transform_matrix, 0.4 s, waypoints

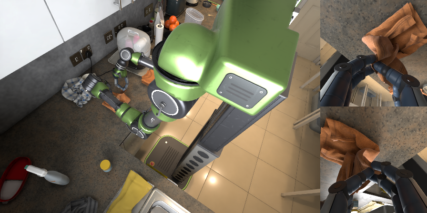R 517 -4 1038, -30 16 -94, -68 -73 9, 0, tips 0 -7 144, 12 4 146, -12 -4 144. L 517 104 1040, -30 -16 -94, 72 -68 -11, 0, tips 0 8 143, 12 -3 146, -12 -4 146. Base. Camera 3 482 1903, 23 -49 -84, -84 -54 9
right matrix: 0.671 -0.676 -0.304 0.517 -0.663 -0.731 0.162 -0.004 -0.332 0.093 -0.939 1.038; gripper: 0.000; thumb: 0.000 -0.007 0.144; index: 0.012 0.004 0.146; middle: -0.012 -0.004 0.144
left matrix: 0.626 0.720 -0.300 0.517 0.710 -0.685 -0.162 0.104 -0.322 -0.112 -0.940 1.040; gripper: 0.000; thumb: 0.000 0.008 0.143; index: 0.012 -0.003 0.146; middle: -0.012 -0.004 0.146
base: 0.000 0.000 0.000

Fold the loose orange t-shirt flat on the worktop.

right matrix: 0.628 -0.673 -0.390 0.568 -0.676 -0.720 0.155 -0.001 -0.385 0.166 -0.908 1.016; thumb: 0.000 0.017 0.128; index: 0.012 -0.018 0.134; middle: -0.012 -0.021 0.134
left matrix: 0.589 0.709 -0.388 0.568 0.719 -0.679 -0.151 0.107 -0.370 -0.190 -0.909 1.018; thumb: 0.000 -0.017 0.129; index: 0.012 0.018 0.134; middle: -0.012 0.018 0.134
